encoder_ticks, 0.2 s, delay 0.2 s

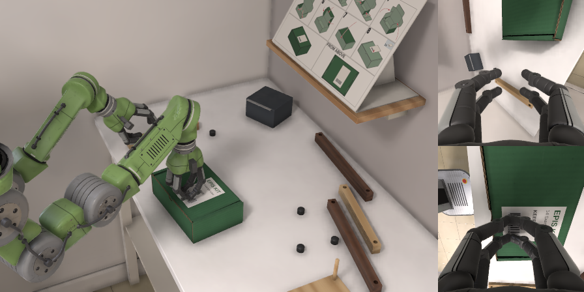R joints -21 21 61 27 53 -140 74, 583 -11 91, 1 0 -100, 100 0 1, 0, tips 19 -6 144, 18 3 144, -18 3 144, -18 -6 145. L joints 1 -21 65 91 38 -113 36, 575 204 169, 67 0 -74, -74 0 -67, 33, tips 19 25 147, 18 -24 146, -18 -24 146, -18 25 147. Torso joints 685. Base. Camera 25 -1073 1125, 43 68 -59, 85 -53 0
1815,2292,2738,2357,2655,459,2892,0,19,-6,144,18,3,144,-18,3,144,-18,-6,145,2062,1808,2785,3081,2478,767,2456,33,19,25,147,18,-24,146,-18,-24,146,-18,25,147,685,0,0,2048

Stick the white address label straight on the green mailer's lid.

1815,2298,2725,2356,2648,468,2885,0,19,19,128,18,-32,116,-18,-31,116,-18,31,117,2062,1808,2785,3081,2478,767,2456,33,18,25,147,18,-23,146,-18,-23,146,-18,24,147,685,0,0,2048
